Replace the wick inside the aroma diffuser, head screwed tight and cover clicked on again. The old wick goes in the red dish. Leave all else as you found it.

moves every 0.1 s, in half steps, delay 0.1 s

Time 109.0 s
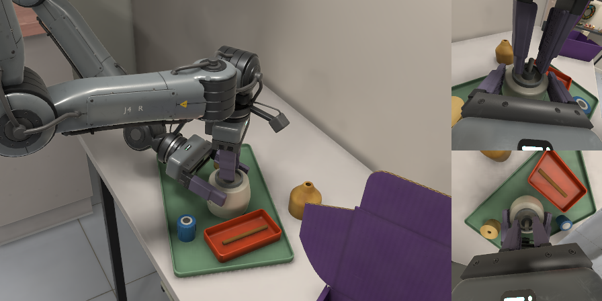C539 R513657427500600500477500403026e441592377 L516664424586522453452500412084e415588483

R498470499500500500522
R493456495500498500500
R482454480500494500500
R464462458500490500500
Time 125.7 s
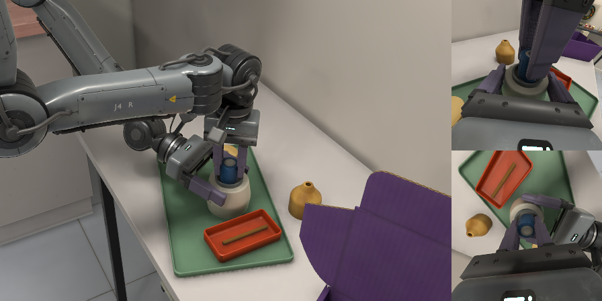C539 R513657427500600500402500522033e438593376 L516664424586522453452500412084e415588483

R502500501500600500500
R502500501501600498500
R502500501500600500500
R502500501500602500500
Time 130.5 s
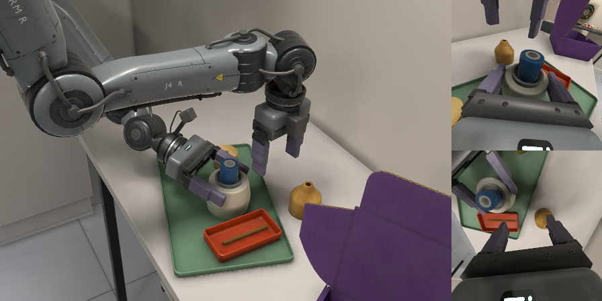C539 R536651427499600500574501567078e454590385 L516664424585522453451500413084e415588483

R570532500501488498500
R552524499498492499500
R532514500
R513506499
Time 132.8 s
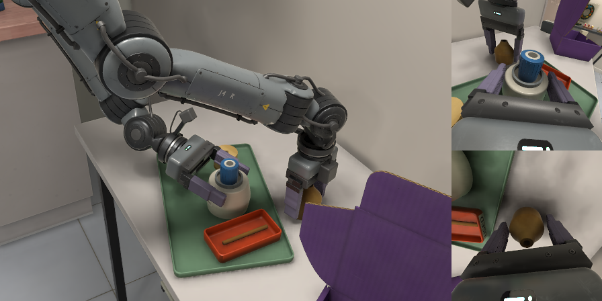C539 R551676426500600500568500573078e476581395 L516664424585522453451500413084e415588483

hold
hold
hold
hold
hold
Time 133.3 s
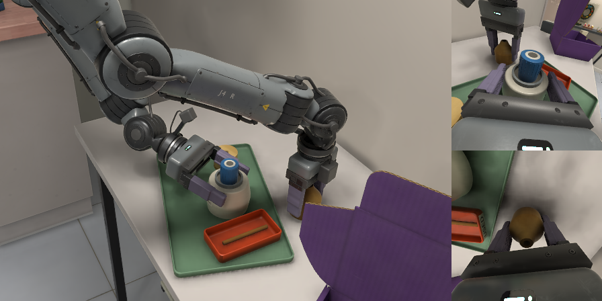C539 R551676426500600500568500573062e476581395 L516664424585522453451500413084e415588483

hold
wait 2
R500486500
R497468501
R487452501500496500500
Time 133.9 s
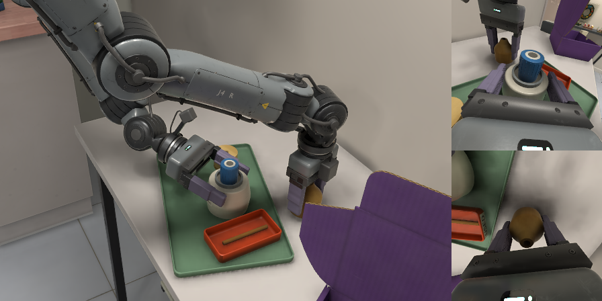C539 R551674426500600500568500573061e476581395 L516664424585522453451500413084e415588483

R474440499500494500500
R450432499500490500500
R431428501499488502500
R420430500499488502500
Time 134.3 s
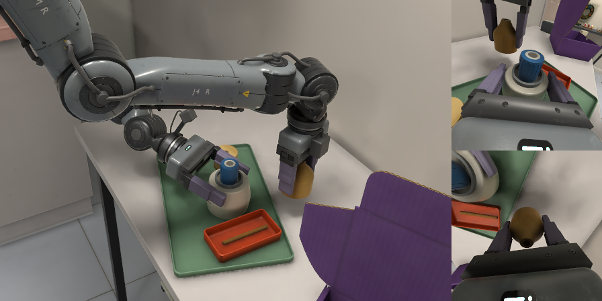C539 R543660427500600500564500577061e464587390 L516664424585522453451500413084e415588483

R417432501499488502500
R412438500499488502500
R414444501501486503500
R423466502501484503500
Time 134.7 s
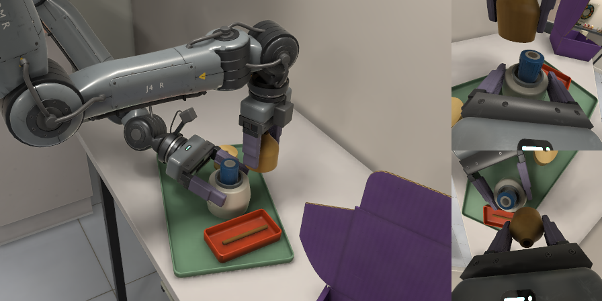C539 R525645427500600500556500583061e448592381 L516664424585522453451500413084e416588483

R436488502500484500500
R460508499500490500500
R483522500499496502500
R496516502
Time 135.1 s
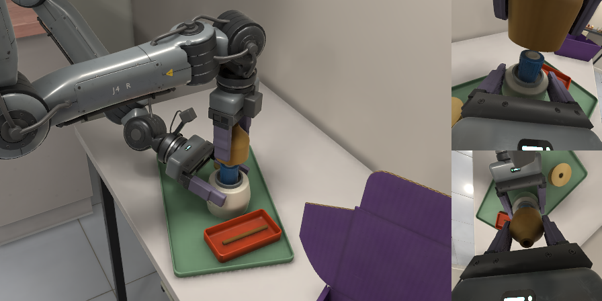C539 R513643427500600500548500588061e439592375 L516664424585522453451500413084e416588483

hold
hold
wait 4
R499512497
R499526497
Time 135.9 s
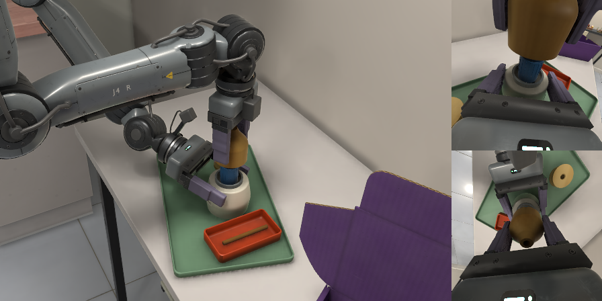C539 R513645427500600500548500588061e439592375 L516664424585522453451500413084e415588483

R499538497
R501544498
R498538499
R500526500
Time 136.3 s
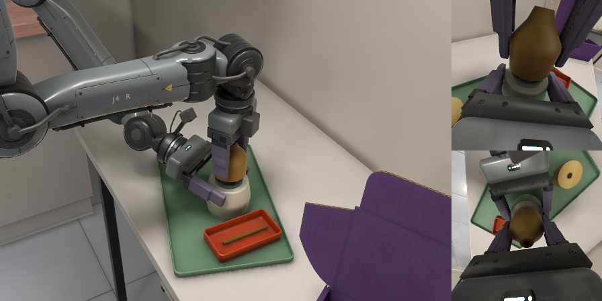C539 R512653426499600500548501588061e438592376 L516664424585522453451500413084e415588483

R500518500
R500516500
R500514500
R500510500
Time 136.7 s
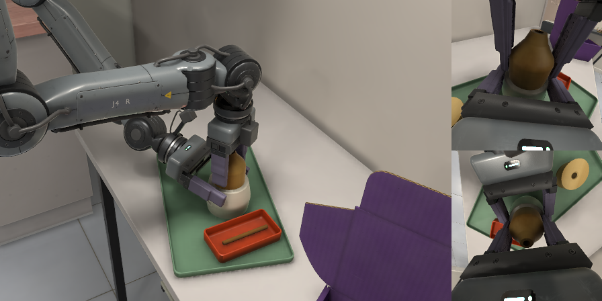C539 R512657426500600500548501588061e438592376 L516664424585522453451500413084e415588483

R500514500
R498516499
R498518499
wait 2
R500512500
R500506500
R500502500
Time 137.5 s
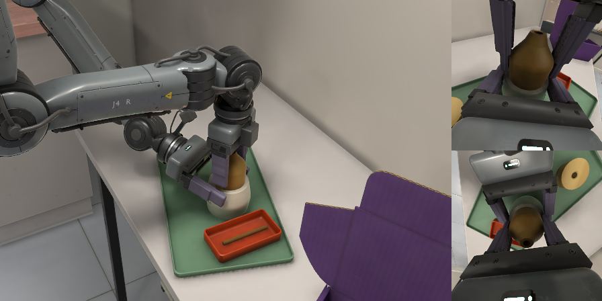C539 R513658426500600500548500588061e438592377 L516664424585522453451500413084e416588483

R500498500
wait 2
R500498500500498500517 L500500500500500500510
hold
R500498500500500500500
hold
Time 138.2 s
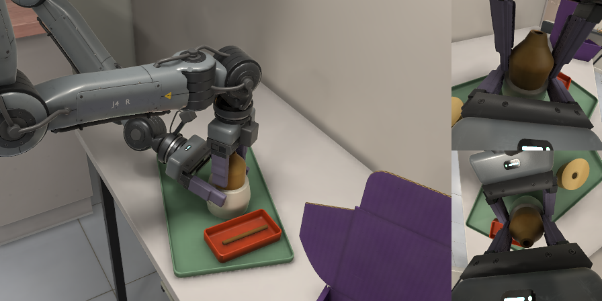C539 R512658426500600500548500588067e438593376 L516664424585522453452500412087e415588483

hold
hold
R500494500 L495498504
R500484500 L484496509
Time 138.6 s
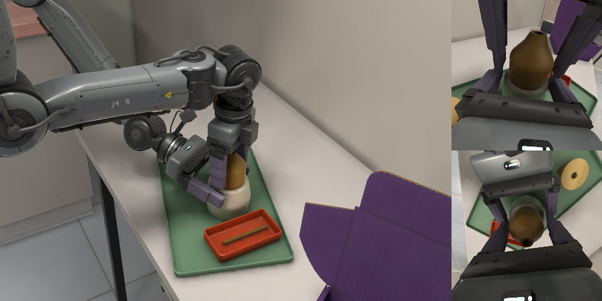C539 R512657426500600500548500588078e438592376 L516664424585522453451500413094e415588483

R498464499 L467492519
R498438499 L449486528
R499426497500500500515 L437480534
R501428488 L436474536
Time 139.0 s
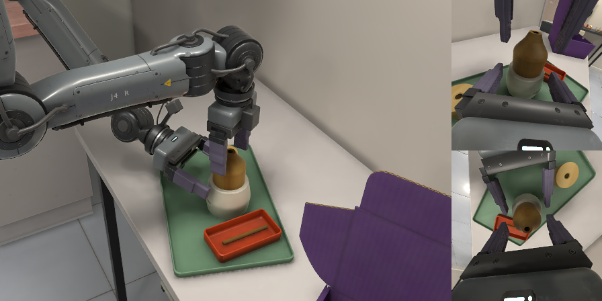C539 R512647426500600500548500588078e438592375 L507662429585523453451500413094e408586485

R499438470e489500495 L445476530
R497456449 L463484518
R499474446 L482492509
R500484458 L495496504
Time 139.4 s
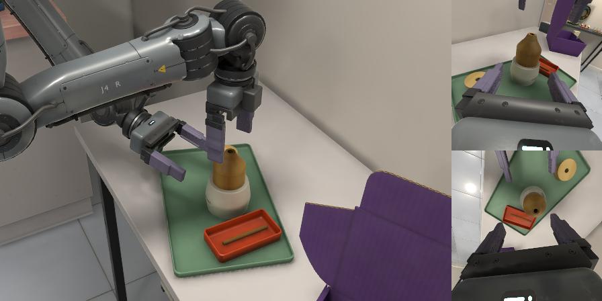C539 R512635418500600500548500588093e435592373 L497657435585523453451500413094e396581490

R500490478
R498498492 L500500500
hold
R500500500
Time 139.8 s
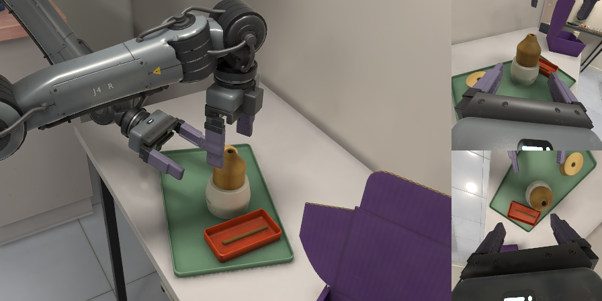C539 R512633414500600500548500588093e433592372 L497657435585522453451500413094e395580490

hold
hold
hold
hold
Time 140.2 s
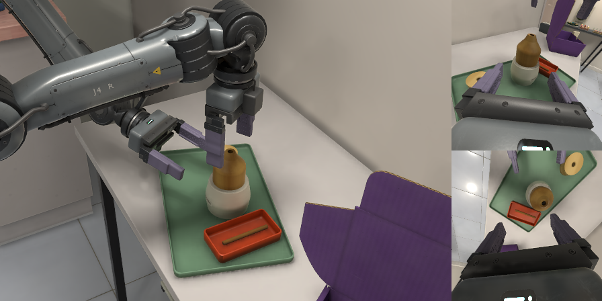C539 R512633414500600500548500588093e433592372 L497657435585522453451500413094e395580490

hold
hold
hold
hold
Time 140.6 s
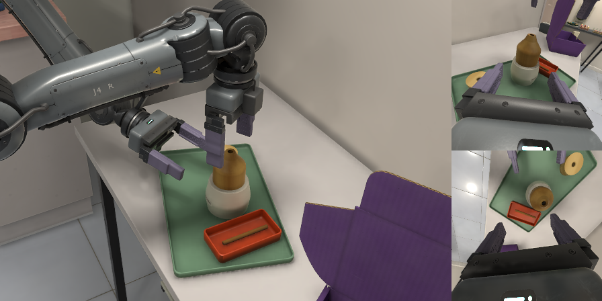C539 R512633414500600500548500588093e433592372 L497657435585522453451500413094e395580490

done
